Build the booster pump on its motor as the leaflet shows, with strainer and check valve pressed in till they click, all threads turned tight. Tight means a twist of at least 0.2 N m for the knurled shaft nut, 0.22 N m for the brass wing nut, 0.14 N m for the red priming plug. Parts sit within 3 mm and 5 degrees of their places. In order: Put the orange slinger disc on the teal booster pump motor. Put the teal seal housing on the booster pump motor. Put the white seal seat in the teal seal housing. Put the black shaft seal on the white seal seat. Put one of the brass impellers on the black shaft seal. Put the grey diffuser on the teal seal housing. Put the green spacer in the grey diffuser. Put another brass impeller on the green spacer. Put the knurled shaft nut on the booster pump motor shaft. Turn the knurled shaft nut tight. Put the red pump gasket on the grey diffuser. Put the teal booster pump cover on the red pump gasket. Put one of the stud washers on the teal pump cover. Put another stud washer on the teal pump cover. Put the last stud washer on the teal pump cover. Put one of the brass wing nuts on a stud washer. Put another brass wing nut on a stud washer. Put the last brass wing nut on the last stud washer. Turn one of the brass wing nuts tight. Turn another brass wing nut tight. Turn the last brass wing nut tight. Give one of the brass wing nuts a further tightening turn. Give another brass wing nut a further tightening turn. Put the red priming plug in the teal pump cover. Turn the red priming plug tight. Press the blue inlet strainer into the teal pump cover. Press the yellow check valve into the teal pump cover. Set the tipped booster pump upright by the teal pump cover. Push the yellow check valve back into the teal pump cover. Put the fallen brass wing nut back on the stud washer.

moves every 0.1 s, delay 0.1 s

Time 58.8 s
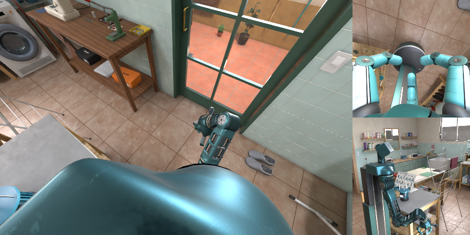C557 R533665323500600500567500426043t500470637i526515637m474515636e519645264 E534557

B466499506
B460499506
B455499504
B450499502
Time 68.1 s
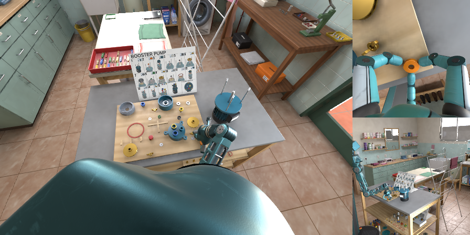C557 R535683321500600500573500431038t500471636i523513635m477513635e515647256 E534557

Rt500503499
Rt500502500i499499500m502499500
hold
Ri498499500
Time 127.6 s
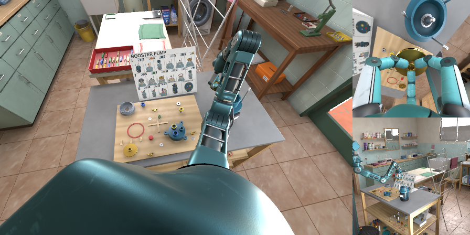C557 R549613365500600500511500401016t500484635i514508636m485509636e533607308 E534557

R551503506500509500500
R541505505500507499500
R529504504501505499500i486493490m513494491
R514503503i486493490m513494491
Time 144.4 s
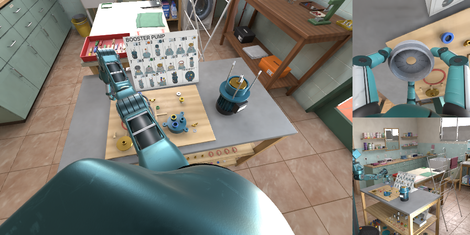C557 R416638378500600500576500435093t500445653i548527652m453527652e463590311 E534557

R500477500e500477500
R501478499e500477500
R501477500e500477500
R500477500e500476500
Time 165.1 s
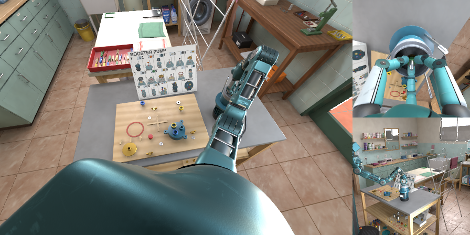C557 R570627368500600500498500400014t500485652i514508652m487507652e543607304 E534557

hold
Rt500503499i495497498m505498498
Rt500501500i499500500m501500500
Rt500499500i501500500m499500500
Rt500498500i501501500m499501500
Ri501501499m499501499
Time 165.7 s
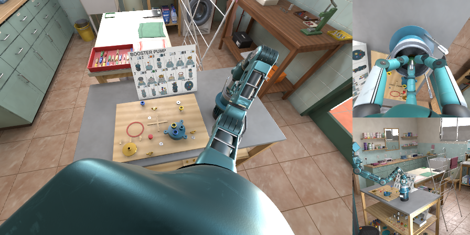C557 R570627368500600500498500400017t500484652i515509652m486508652e543607304 E534557

hold
hold
hold
R500494500t500499500m499501501
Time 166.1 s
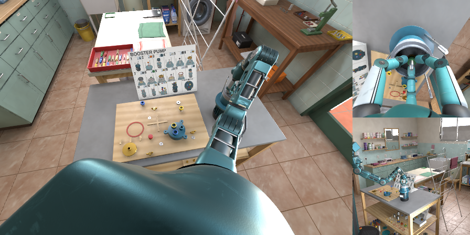C557 R570626368500600500498500400019t500482652i516509651m485509651e543607304 E534557

R500484500t500498500i500500501
R500472500i501500501m498501501
R500464500
R500463499
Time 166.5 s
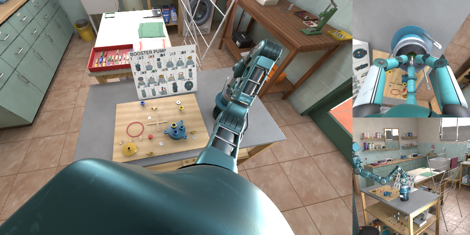C557 R570620368500600501498501400021t500481652i517510652m484509652e544603305 E534557

R500470499
R500482500
R500492500
hold
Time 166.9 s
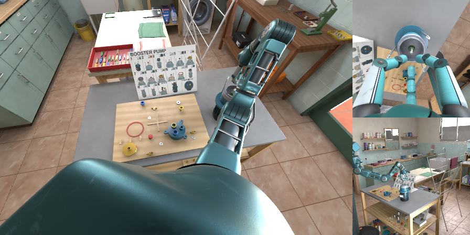C557 R570608368500600501498501400022t500480652i517510652m483510652e546595309 E534557

R500500500
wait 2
Rt500499500i501501500m499500500
Rt500490503i509505503m492505503
Rt500470506i526515506m474515506
Rt500451504i544525503m456526503
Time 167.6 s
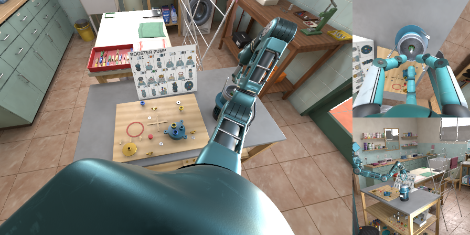C557 R570607368500600500498500400026t500478653i518511653m482511653e546595309 E534557

Rt500450498i547527497m453527497
Rt500463494i534520494m466520494
hold
hold
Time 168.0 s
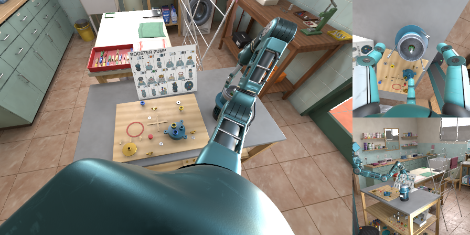C557 R570607368500600500498500400136t500423655i566538655m434538655e546595309 E534557

hold
hold
hold
R489500501500498500500t500506500i497498500m502499500
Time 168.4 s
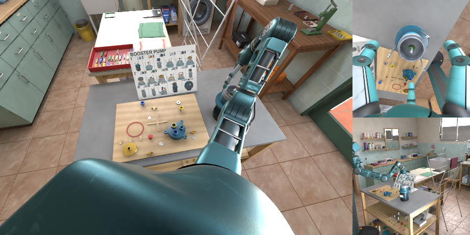C557 R570607368500600500498500400148t500416652i573542652m427542652e546595309 E534557

R476500503500495500500t500512500i492496500m507496500
R463500504500492500500t500512500i489494500m510494500
R454500505500490500500t500509500i490494500m510494500
R449500505499489500500t500506500i490494500m510494500
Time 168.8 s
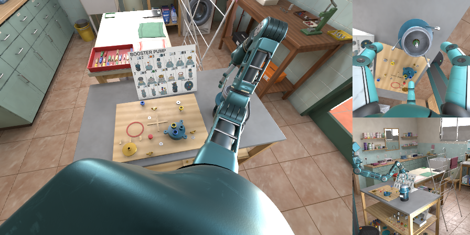C557 R561607369500600501504501400134t500426653i565538653m434538653e541597310 E534557

R447500505499489500500t500505500i490494500m510494500
R447500505500489501500t500505500i490494500m510494500
R448501505500489501500t500506500i490494500m510494500
R448501504500489500500t500507500i490494500m510494500
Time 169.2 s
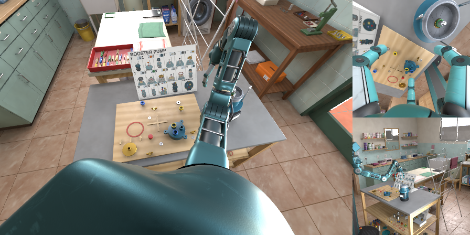C557 R539607371500600500521500402110t500434653i553531653m446531653e530601313 E534557

R448501504500489500500t500508500i490494500m510494500
R447501503500489501500t500508500i490494499m510494500
R447502503500489501500t500508500i490494494m510494495
R448503502500489500500t500509500i490494489m510494490
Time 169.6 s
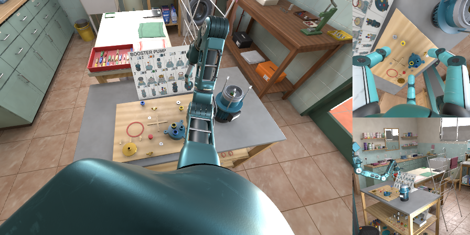C557 R517608372500600500536500407086t500443653i542524652m458524653e517602316 E534557

R448504501500488500500t500509500i489494485m510494486
R447506499500488500500t500512495i490494489m510494488
R448508496500488501500t500512491i490494494m510494493
R450512492500488501500t500512487i497498498m508496497
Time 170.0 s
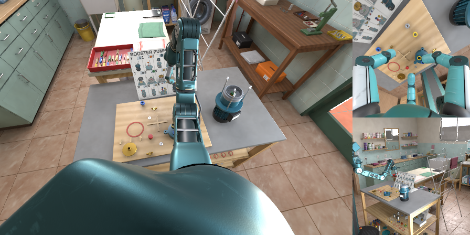C557 R494610373500600500552500414058t500454652i528516638m471517639e504603316 E534557

R453516487500489500500t500511488i496498500m503498499
R460522479500490500500t500510492m502499499
R467528473500491500500t500508497m501499500
R475532468499492501500t500506499
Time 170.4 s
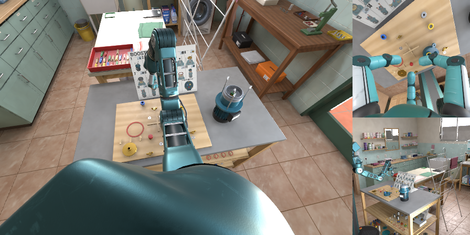C557 R476615368500600500564500423040t500468638i523513637m478513637e493609311 E534557

R479533466499494501500t500495504i497498499m503498499
R476532467500495500500t500493502i499500500m501500500
R471530470500494500500t500500499
R468529471499493500500t500506497
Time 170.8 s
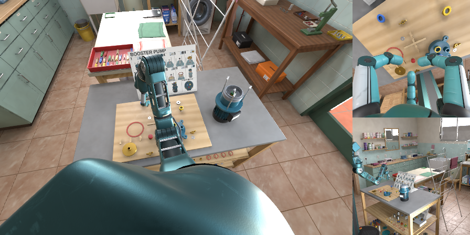C557 R464630353500600500572500431035t500469639i520512636m480512636e488623299 E534557

R467530471499492500500
R470531469500490500500
R475532467500489501500
R478532465500489501500
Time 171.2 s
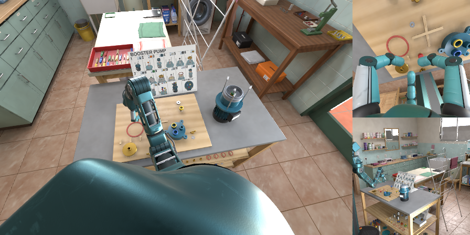C557 R451643340500600500580500440032t500475636i521512637m479512636e484632287 E534557

R480533465500489500500
R481534464500489500500
R482534464499489501500
R483532465499489501500
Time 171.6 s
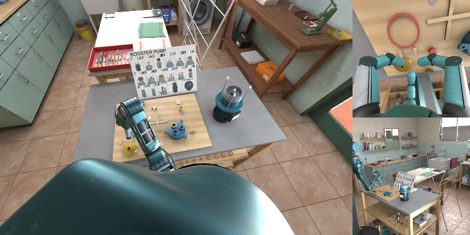C557 R442657325500600500589500454032t500475636i521512637m479512636e485640273 E534557

R484530467500489500500
R488524474500492500500
R492517482500495500500
R496509491500497501500
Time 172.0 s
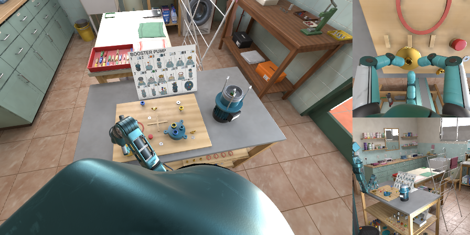C557 R435670312501600500595500468032t500475636i521512637m479512636e488644262 E534557

hold
hold
hold
R500508500
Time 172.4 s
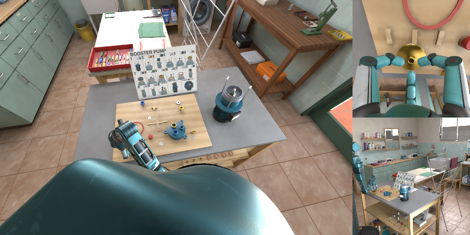C557 R434672309500600500596500470032t500475636i521512637m479512636e489645259 E534557

R500515500
R500516500
R500512500
R500506500
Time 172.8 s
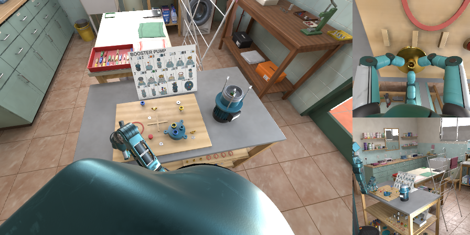C557 R434677309500600500596500470032t500475636i521512637m479512636e490646258 E534557

R500502500
hold
hold
Rt500504500i496498500m504498500
hold
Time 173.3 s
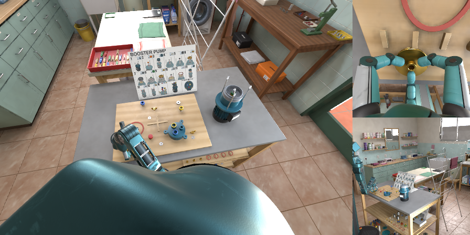C557 R434678310500600500596500470032t500475636i521512636m479512636e490646258 E534557

Rt500504500i496498500m504498500
Rt500504500i496498500m504498500
Ri496498500m504498500
Rt500503500i496498500m504498500
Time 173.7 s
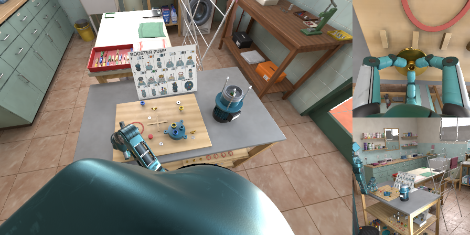C557 R434678310500600500596500470021t500481636i516509636m484509636e490646258 E534557

Rt500504500i501500500m499500500
Rt500504500
Rt500501499i497498498m503498498
Rt500503497i491495495m509495495
Rt500507495i486492491m514492491
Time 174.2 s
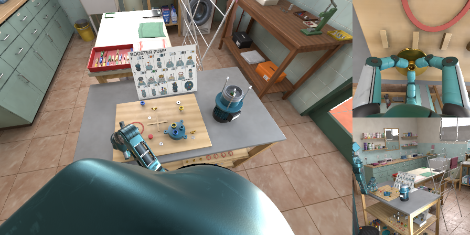C557 R434678310500600500596500470018t500484636i516509636m484509636e490646258 E534557

Rt500508494i486492490m514492490
Ri487493491m513493491
Ri487493491m513493491
Ri487493491m513493491
Ri487493491m514493491
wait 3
R499501501
hold
hold
R500494500
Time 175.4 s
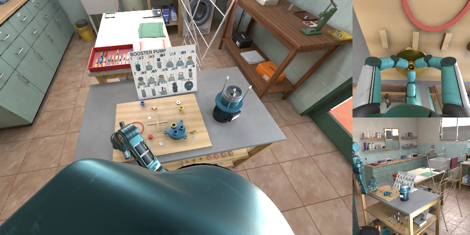C557 R434678310500600500596500470016t500484635i514508635m486508636e490646258 E534557

R500485501
R498472501500499500500
R494463502500497500500
R486458506500492500500
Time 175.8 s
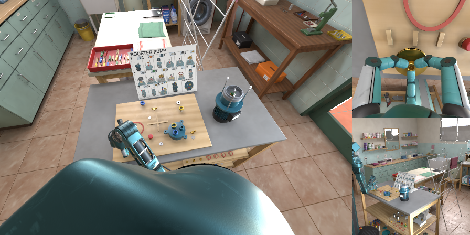C557 R433670310500600500596500471016t500484635i514508636m486508636e489645260 E534557

R482459513500488500500
R497468525499493500500
R518479534499502499500
R535483535500510500500
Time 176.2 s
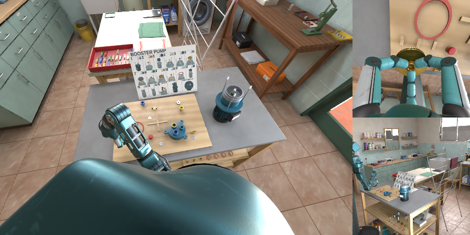C557 R431655318500600500598500481016t500484635i514508636m486508636e480639272 E534557

R543482531500516500500
R546480528500519500500
R544479527500519500500
R542477528500519499500
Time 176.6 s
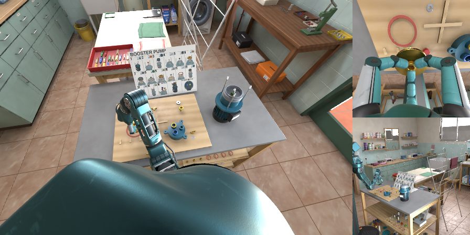C557 R448648331499600499591500459016t500484635i514508636m486508636e484636280 E534557

R539475530500519499500i486493491m514493490
R534471533500518500500i486494491m514493490
R528467535501517500500i486494491m514493490
R517463537501513499500i486494491m514493490
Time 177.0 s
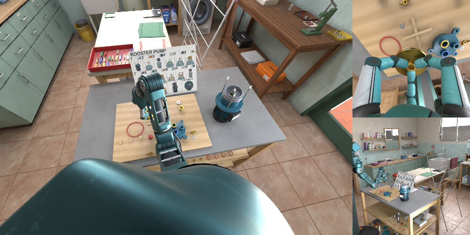C557 R464636344499600500577500436016t500484635i514508636m486508636e489631291 E534557

R505460538500509499500t500508495i486494491m514493490
R493459538500506499500i486494490m514493489
R487459537i486494490m514493489
R486458537501501500500i486494491m514493490
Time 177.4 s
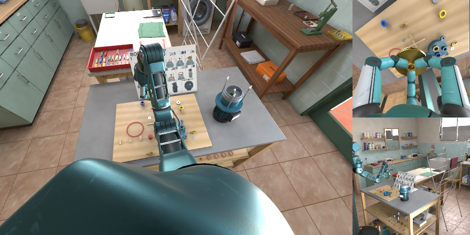C557 R465620360500600499568499427016t500484635i514508636m486508636e488615306 E534557

R492458536501501500500i486494491m514493490
R511464530501504500500i486494490m514493489
R531472522501507500500i486494490m514493489
R547484513501510501500i486494490m514493489
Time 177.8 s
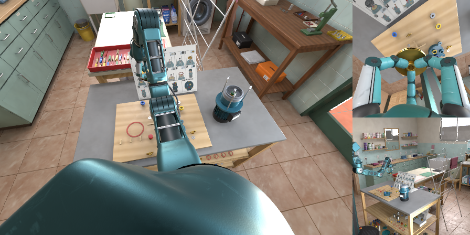C557 R466604374501600499565499424016t500484635i514508636m486508636e487596317 E534557

R555493505501511501500i486494490m514493489
R557499500501511500500i486494490m514493489
R557502497500511500500i486494490m514494489
R556504496500511500500i486494490m515494489
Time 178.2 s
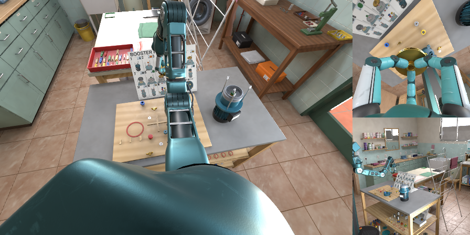C557 R488601377500600500552500415016t500484635i514508636m486508636e498594320 E534557

R557505495500511499500t500507495i486494490m515494489
R557505494500511499500i486494490m515494489
R556506494500512500500i486494490m515494489
R556506494500512500500i486494490m515494489
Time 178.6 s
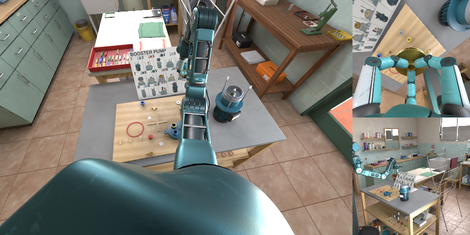C557 R513604375500600500537500407016t500484635i514508636m486508636e513598318 E534557

R556507493500511500500i486494490m515494489
R556507493500511499500i486494490m515494489
R555507493500511499500i486494490m515494489
R556507493500511500500i486494490m515494489
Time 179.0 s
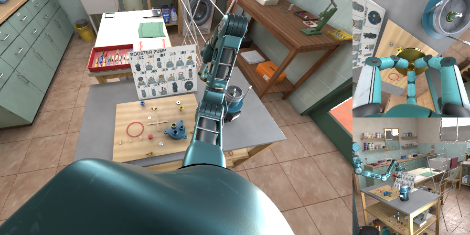C557 R537607372500600500521500402016t500484635i514508636m486508636e526600315 E534557

R556507492500511500500i486494490m515494489
R554507492500511500500i486494490m515494489
R551507493500510499500i486494490m515494489
R541505495500508499500i486494490m515494489
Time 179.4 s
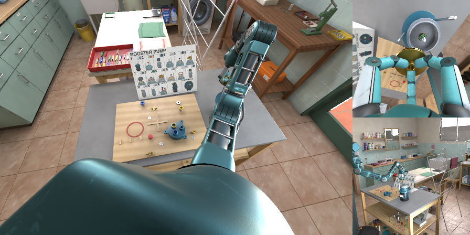C557 R560610369499600500505500400016t500484635i514508636m486508636e539599310 E534557

R528503496500506499500i486494490m515494489
R514501498i486494490m515494489
Ri486494490m515494489
Ri486494490m515494489
